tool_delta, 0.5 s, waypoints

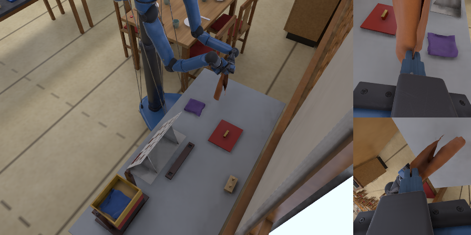R 315 1177 1196, 51 80 31, -70 60 -39, 2. L 340 1353 1286, -35 46 -81, -90 8 44, 2. Base. Camera 1531, 0 82 58, 100 0 0

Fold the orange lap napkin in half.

R491506508498509524499 L490497460505480505502 B500500500
